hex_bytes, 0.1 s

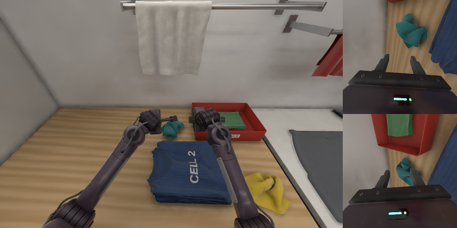R 117 490 529, -11 69 71, 6 72 -69, 57. L -68 490 514, 5 69 72, 6 72 -69, 60. Base. Head 0 40. Camera 660, 0 65 76, 100 0 0

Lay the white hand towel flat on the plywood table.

7DA7CA7CB8BF7FA80F4707BB7B77D68BF88A83C460800800800800800
